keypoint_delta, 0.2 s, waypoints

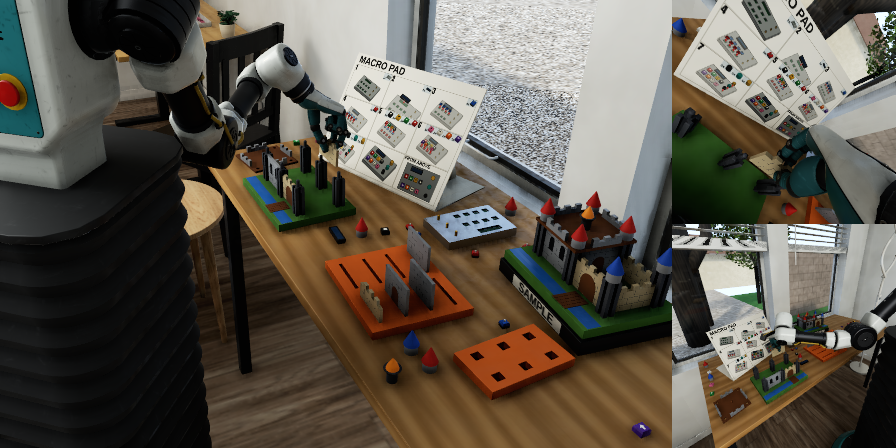R -16 580 1364, 9 98 -19, 90 0 43, 1, tips 15 39 125, 24 55 125, 6 56 125, -10 42 56, -22 42 51. Base. Camera 728, 0 50 87, 100 0 0

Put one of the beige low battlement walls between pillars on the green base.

R499502500506500503498499499t501513496i499494498m500494497r500499501l501500500 B500500500
